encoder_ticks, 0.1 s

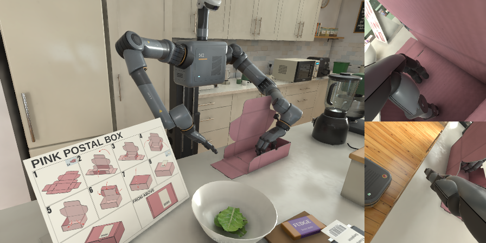R joints 76 91 -127 107 -36 29 75, 382 -299 953, -1 -14 -99, 11 98 -14, 27, tips 58 103 74, 33 141 99, 6 153 101, -22 144 97. L joints 40 32 -49 85 83 -70 -63, 527 37 934, 2 -1 -100, 24 97 0, 59, tips 17 -9 124, 27 -83 125, 6 -85 125, -16 -85 121. Torso joints 814. Base. Camera 1090 -870 1448, -76 55 -35, 57 82 2
2916,3084,608,3266,1636,2375,2905,27,58,103,74,33,141,99,6,153,101,-22,144,97,2502,2418,1493,3020,2992,1256,1333,59,17,-9,124,27,-83,125,6,-85,125,-16,-85,121,814,0,0,2048

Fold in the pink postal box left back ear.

2837,3126,658,3313,1591,2342,2922,28,60,103,74,33,143,96,6,153,101,-22,144,98,2499,2408,1492,2995,3002,1258,1310,44,16,-15,123,27,-82,125,6,-84,125,-16,-85,121,813,0,0,2048
